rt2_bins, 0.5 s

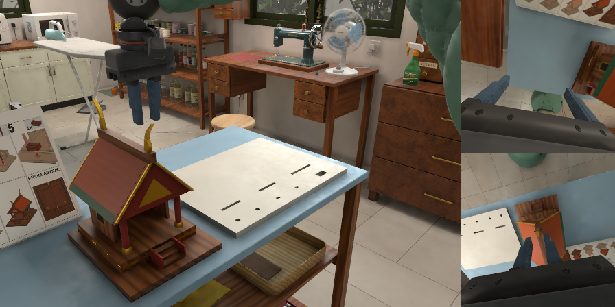R 698 -17 323, 1 0 -100, -3 100 0, 24. L 757 326 277, 0 0 -100, 0 -100 0, 110. Camera 89 321 548, 68 -61 -41, -67 -74 -1

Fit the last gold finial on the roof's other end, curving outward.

0 82 86 149 128 128 128 115 128 128 128 128 128 128 0
